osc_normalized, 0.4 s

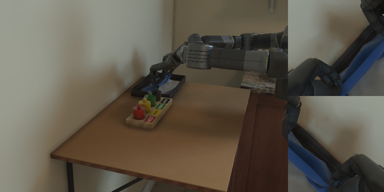R 635 -226 960, 19 1 -98, 96 19 19, 0, tips 17 38 123, 24 51 125, 3 44 123, -10 43 56, -22 42 51. L 625 -47 958, 19 1 -98, -96 21 -19, 0, tips 17 -47 121, 24 -59 125, 5 -54 124, -10 -43 56, -22 -42 51. Base. Camera 35 1496 1531, 36 -86 -36, -92 -40 1

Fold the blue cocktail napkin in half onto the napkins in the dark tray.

[-0.077, -0.007, -0.038, -0.008, 0.084, -0.002, 1.00, 0.000, 0.000, 0.000, 0.000, 0.000, 0.000, 0.000, 0.000, 0.000, 0.000, 0.000, 0.000, 0.000, 0.000, 0.000, -0.079, 0.006, -0.039, -0.003, 0.070, -0.001, 1.00, 0.000, 0.000, 0.000, 0.000, 0.000, 0.000, 0.000, 0.000, 0.000, 0.000, 0.000, 0.000, 0.000, 0.000, 0.000, 0.000, 0.000, 0.000]
